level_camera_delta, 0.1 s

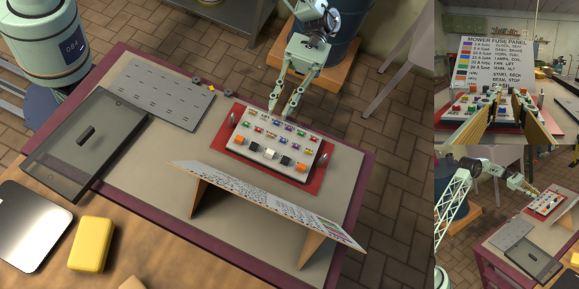R 246 844 603, -44 16 -88, -89 8 46, 26. Base. Camera 1800, 7 87 49, 100 -8 0

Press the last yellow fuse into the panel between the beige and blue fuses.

R480494512505513472506 B500500500
